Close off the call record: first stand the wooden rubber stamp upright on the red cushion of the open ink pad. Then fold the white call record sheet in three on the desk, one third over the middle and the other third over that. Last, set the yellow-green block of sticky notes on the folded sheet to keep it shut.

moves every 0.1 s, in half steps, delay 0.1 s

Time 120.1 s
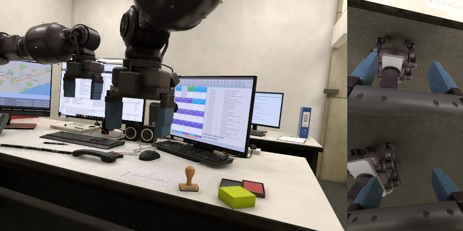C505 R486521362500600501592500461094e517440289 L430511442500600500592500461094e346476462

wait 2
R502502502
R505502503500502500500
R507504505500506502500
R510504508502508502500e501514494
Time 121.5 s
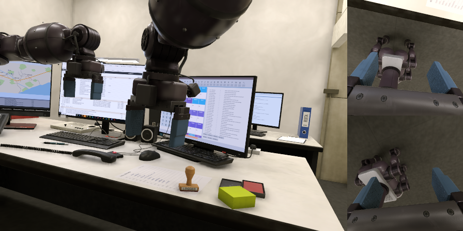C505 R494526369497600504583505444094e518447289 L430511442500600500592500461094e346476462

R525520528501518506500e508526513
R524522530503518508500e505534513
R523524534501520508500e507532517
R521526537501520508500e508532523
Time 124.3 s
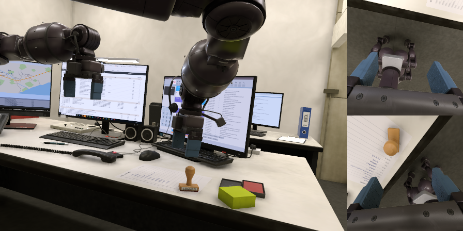C505 R513544434494600501535503406094e521464353 L430511442500600500592500461094e346476462

R509486527499504492500e493484528
R510488521e494486521
R507490515499502496500e495488517
R506492513501502496500e496490511
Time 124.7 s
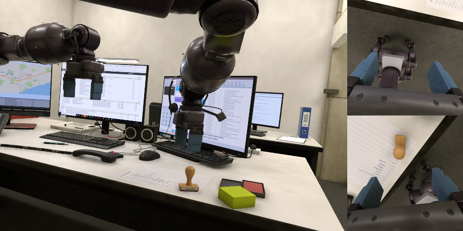C505 R515541439498600500533500406094e520460359 L430511442500600500592500461094e346476462

R501494508
hold
hold
hold
hold
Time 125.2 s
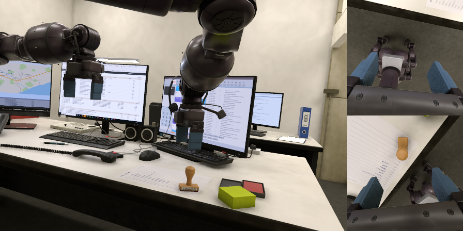C505 R515540440500600500532500405094e519459361 L430511443500600500592500461094e346476462

hold
R502498500 L500498500
Re504500499 Le503506506
Re508504499 L500498500e504512511
R500500500e512508498 Le507516515
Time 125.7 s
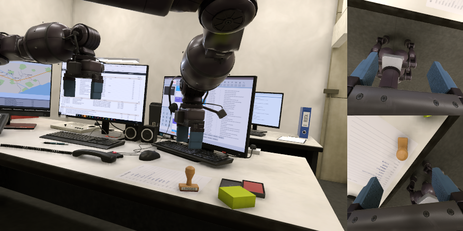C505 R516540440500600500532500405094e520459361 L430511442500600500592500461094e346476462

Re513508495 L500496502e507516517
R500494500e515508495 Le510520519
Re517512495 L500496498e512526522
R500496502e519516494 Le515532526
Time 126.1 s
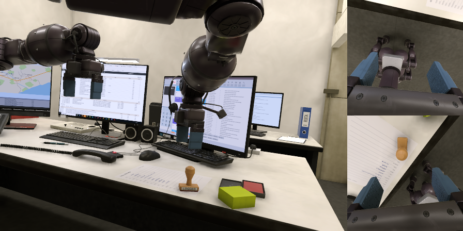C505 R516540440500600500532500405094e522461360 L430511442500600500592500461094e348480465

Re521518494 Le520534529
Re521518494 L500496500502500500500e522534531
Re521520494 Le524534532
Re521522494 Le526538532
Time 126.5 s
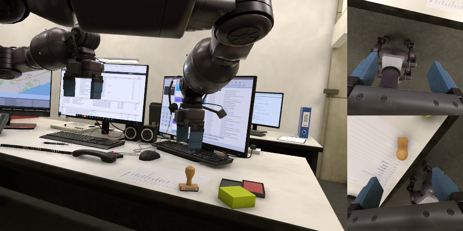C505 R516539440500600500532500405094e526464359 L430511442500600500592500461094e351487471

Re519524494 L500500500e528540531
Re519524494 L500500500e530538531
Re518524497 Le532538531
Re518526497 L500500500e534536530
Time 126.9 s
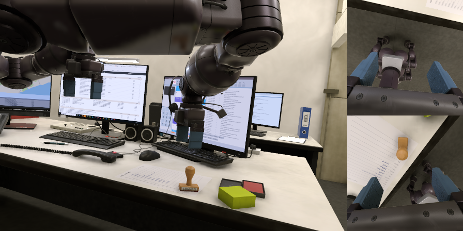C505 R516539440500600500532500405094e531469358 L430511442500600500592500461094e356495478

Re516528497 Le532530533
R500502500e514528497 Le531520535
Re512526498 L500500500e526510532
R500502500e510524498 Le521506527
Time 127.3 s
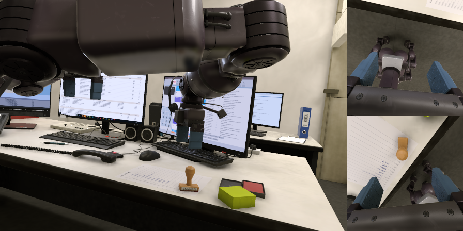C505 R515540440500600500532500405094e534475357 L430511442500600500592500461094e363501484

Re508520499 L500502500e516504519
Re506516501 Le511504516
R500504500 L500504500
Re503508504 L500504500498500500500e505504507
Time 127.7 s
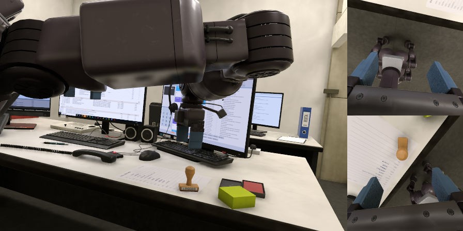C505 R515539440500600501532501405094e535479357 L430511442500600501592500461094e367502489

hold
hold
hold
hold
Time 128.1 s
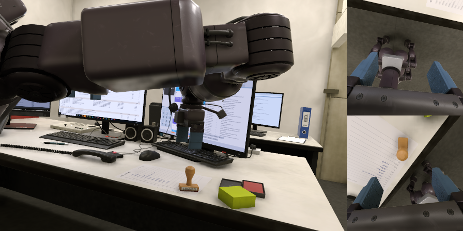C505 R515540440500600500532500405094e536480357 L430511442500600500592500461094e367502490

R502512502500500500495
R505528503
R509548506 L500502502
R511564506
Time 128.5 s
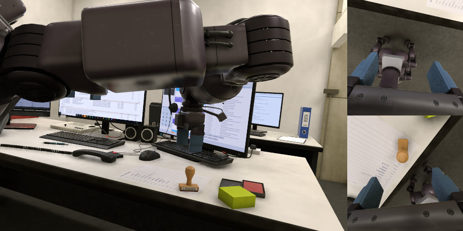C505 R516543441500600500532500405091e536480357 L430511442500600500592500461094e367502490

R509574506498500498495
R507572505
R503566504500500500495
R502562500
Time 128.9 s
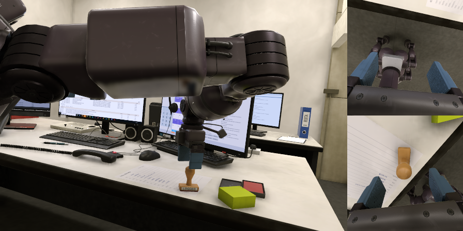C505 R518557442500600499532499405079e536486361 L430511443500600500592500461094e367502490

R500550500500500500495
R500534500
R500516500500498500495
hold
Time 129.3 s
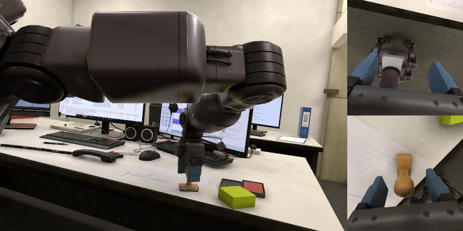C505 R518566442500600499532499405069e537490363 L430511443500600500592500461094e367502490

R500502500500500500497
R500502500500502500495
R500502500500500500495
R500500500500500500495
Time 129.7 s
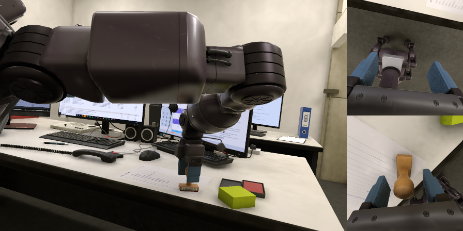C505 R518567442500600499532499405061e537491363 L430511442500600500592500461094e367502490

R500500500500500500495
R500500500500500500495
R500500500500500500495
R500500500500500500495
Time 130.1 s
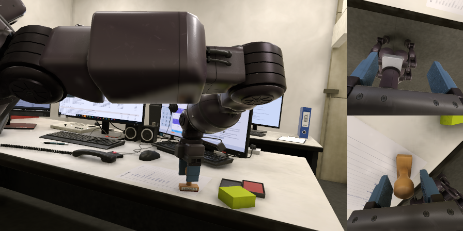C505 R518567442500600499532499405051e537491363 L430511442500600500592500461094e367502490

R500500500500500500495
R500500500500500500495
R500500500500500500495
R500500500500500500495
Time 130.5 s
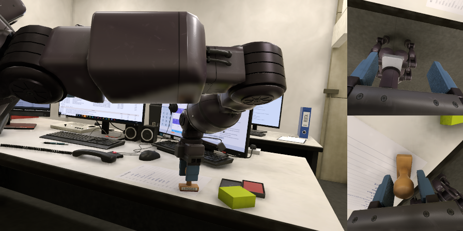C505 R518567442500600500532499405041e537490363 L430511442500600500592500461094e367502490

R500500500500500500495
R500500500500500500495
R500500500500500500495
R500500500500500500495
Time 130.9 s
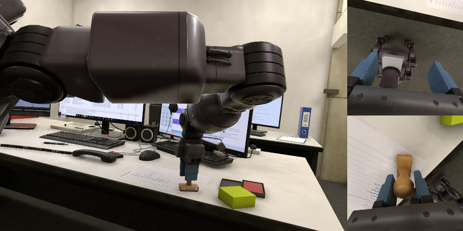C505 R518566442500600500532499405031e537490363 L430511442500600500592500461094e367502490

R500500500500500500495
hold
R500500500500500500495
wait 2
R500490500 L492500503e491492504
R500476500 L483500507e476482511
R506452501 L464500515e449464520
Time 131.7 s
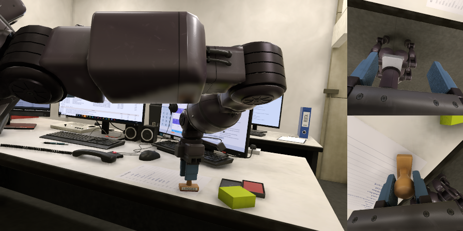C505 R518566442500600499532499405030e537490363 L430511443500600500592500461094e367502490

R514438501500498500500 L449500520e427450524
R525442504500488500500 L436500528e407440523
R533460504500476500500 L428500530e396438519
R542480505500468500500 L425500532e390438512
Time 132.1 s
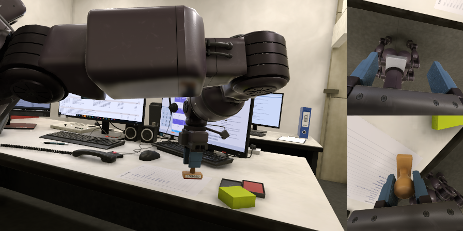C505 R521555442500600500535500406030e536486360 L420511447500600500592500461094e353493494

R550488507500464500500 L425500532e391440502
R554494508500462500500 L430498529e404462497
R558496508500460500500 L440500525e422486494
R560502507500460500500 L459502518
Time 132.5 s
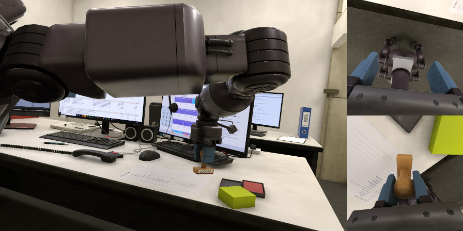C505 R530552443500600500557500418030e536485359 L405511453501600500592500461094e331481495

R561502509500460500500 L474500513
R560500505500462500500
R560500507500462500500 L496500501
R560502507500460500500e498500513
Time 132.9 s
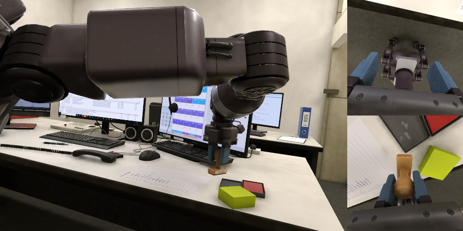C505 R543552445500600500577500437030e536486361 L399511456501600500592499461094e323482495

R558502508500460500500e499502516
R558498508502460500500
R558502508500460500500 L500500500
R561506509500460500500
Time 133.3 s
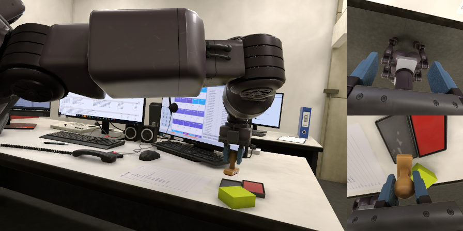C505 R555552446500600500592500461030e536487364 L399511456500600500592500461094e323482495

R558508508500462500500
R552512505502466500500
R542516505502470500500
R529512505500478498500
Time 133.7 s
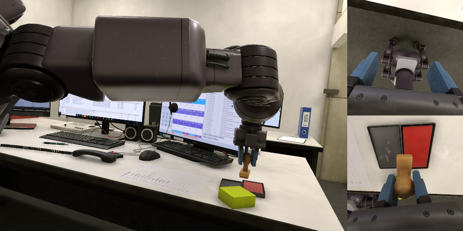C505 R567554448500600500599500486030e536491368 L399511456500600500592500461094e323482495

R519506503500486498500
hold
hold
hold
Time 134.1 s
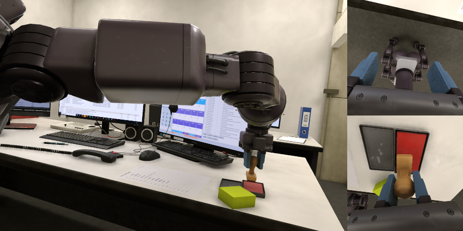C505 R571555448501600500600499498030e536493371 L399511456500600500592500461094e323482495

hold
R505506503
R510510508500504500500
R514520512500506500500
R516522511500508498500
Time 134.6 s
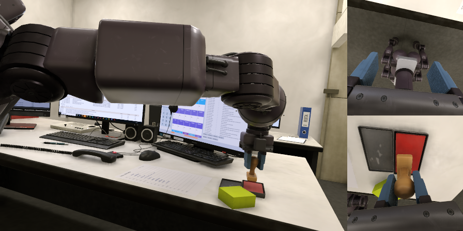C505 R572557449500600500600500497030e535494372 L399511456500600500592500461094e323482495

R514522508
R507520505
R502518502
R500516502500500500540
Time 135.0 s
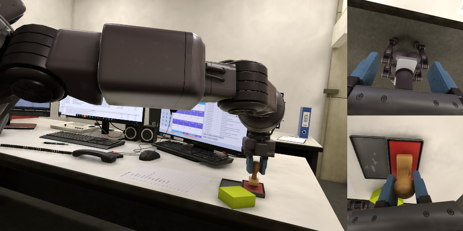C505 R575561451501600500600499493030e535497375 L399511456500600500592500461094e323482495

R500510500500500500540
R500504500500500500540
R500502500500500500540
R500500500500500500538
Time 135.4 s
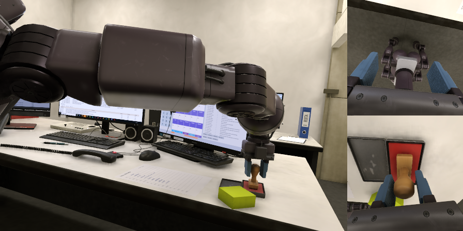C505 R574563451501600500600499493046e535498376 L399511456500600500592500461094e323482495

hold
hold
hold
hold
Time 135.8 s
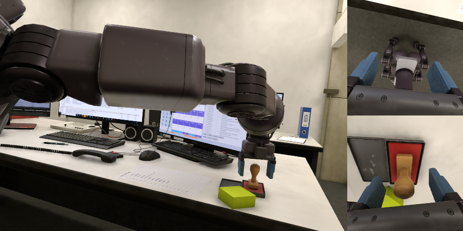C505 R575563451501600500600499493084e535498376 L399511456500600500592500461094e323482495

R500490500
R500476500
R500450500
R498434500e502466491
R492430501500502500500
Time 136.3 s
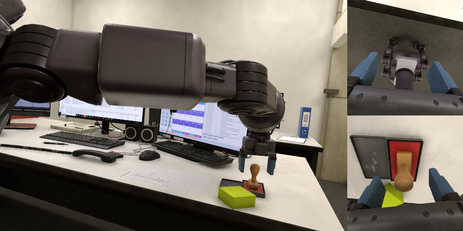C505 R575558451501600500600499493084e535496375 L399511456500600500592500461094e323482495

R480442504
R457466508500506502500
R435488510500510500500
R411508514500514500500
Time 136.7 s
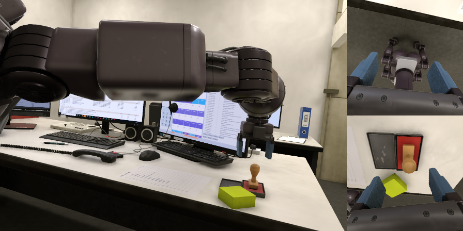C505 R570547452501600500600499491084e535490373 L399511456500600500592500461094e323482495

R397516517500516500500
R391518518500516502500e500496498
R391518518500516502500e499498504
R391518518500516500500e498502513
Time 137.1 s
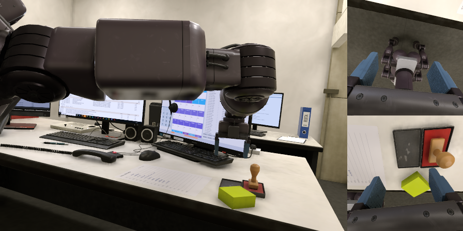C505 R551549455501600500598499481084e536489370 L399511456500600500592500461094e323482495

R391524518500514500500e497508519
R393528518500514502500
R397532515500516502500
R411540512498516500500
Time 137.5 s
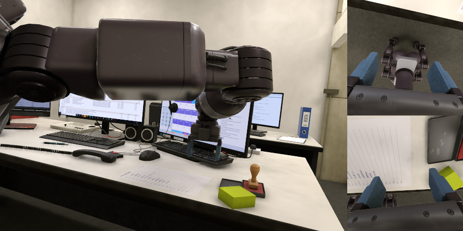C505 R528554458501600500595499470084e535490373 L399511456500600500592500461094e323482495

R427542513498512500500
R451534509500508502500
R470520505502506502500
R488510502
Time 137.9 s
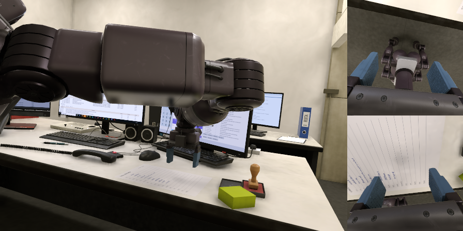C505 R513561461500600500592499462084e534495379 L399511456500600500592500461094e323482495

hold
hold
hold
hold
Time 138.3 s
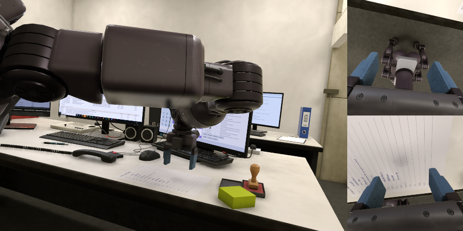C505 R511563461500600500592500460084e534496380 L399511456500600500592500461094e323482495

hold
R502510500
R504522501
R507540503
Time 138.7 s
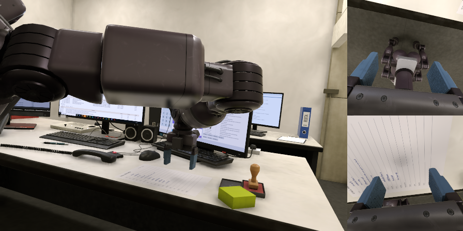C505 R512563461500600500592500460084e534496380 L399511456500600500592500461094e323482495

R507550505
R504546501e496514511
R500532500
R500512502
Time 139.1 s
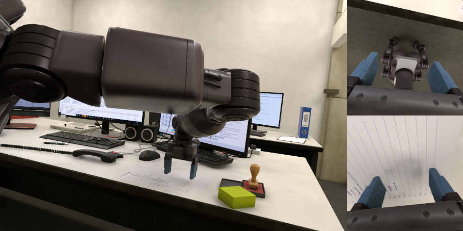C505 R513572462500600500592500460084e533500381 L399511456500600500592500461094e323482495

hold
hold
hold
hold
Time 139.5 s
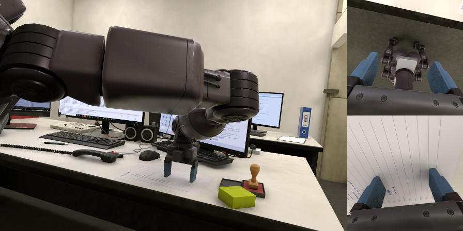C505 R513574462500600500592500460084e533501382 L399511456500600500592500461094e323482495

R500500500
R500502500
R500506500
R500510500
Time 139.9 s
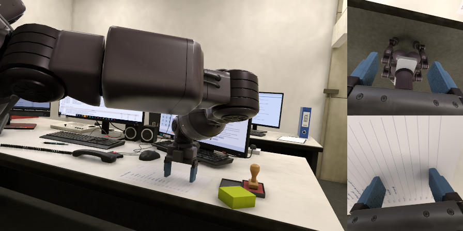C505 R513574462500600500592500460084e533501382 L399511456500600500592500461094e323482495

R500512500
R500512500
R500510500
R500512500
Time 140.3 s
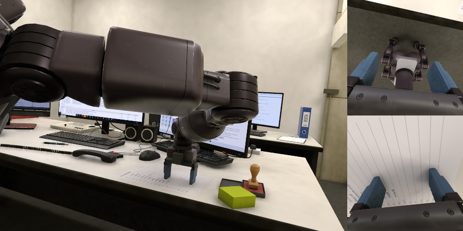C505 R513576462500600500592500460084e533502382 L399511456500600500592500461094e323482495

R500514498
R500500500
hold
hold
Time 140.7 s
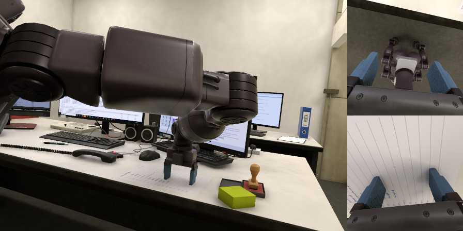C505 R513576462500600501592500460084e533502382 L399511456500600500592500461094e323482495

hold
hold
hold
R500506498
R500510498
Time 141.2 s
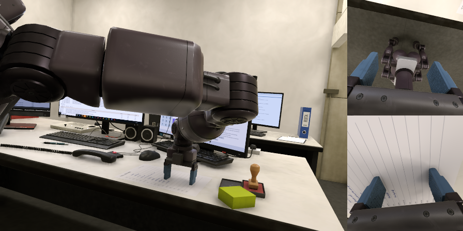C505 R513576462500600500592500460084e533502382 L399511456500600500592500461094e323482495

hold
hold
R498512500500500500490
R498514500500500500490
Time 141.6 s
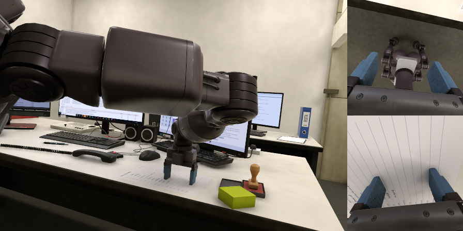C505 R513576462500600501592500460084e533502382 L399511456500600500592500461094e323482495

R496514501500500500490
hold
R496516501500500500490
R498516498500500500490
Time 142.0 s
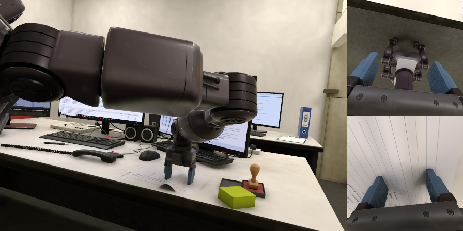C505 R512576462500600501592500460068e533502382 L399511456500600500592500461094e323482495

R496516499500500500490
R498514498500500500490
R498512500500500500490
R498508498500500500490
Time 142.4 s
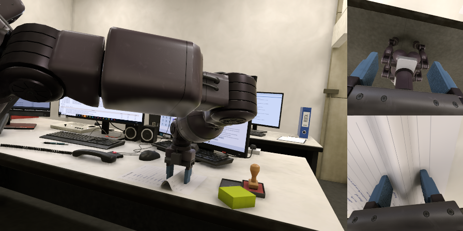C505 R512576463500600501592500460048e532502383 L399511456500600500592500461094e323482495

R500502498500500500490
R500496498500500500490
R502488500500500500490
R502482500500500500490
